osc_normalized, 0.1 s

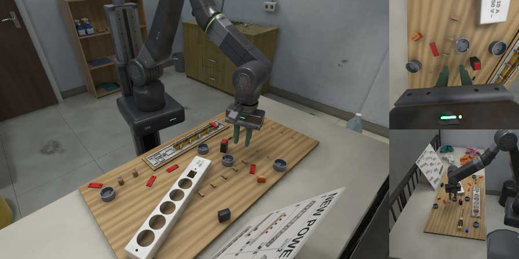R 579 122 86, -1 0 -100, -86 -51 1, 26. Base. Camera 1012 -306 556, -71 41 -58, 52 86 -3

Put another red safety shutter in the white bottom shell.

[0.113, -0.018, -0.051, 0.000, -0.001, 0.064, 0.52, 0.000, 0.000, 0.000]
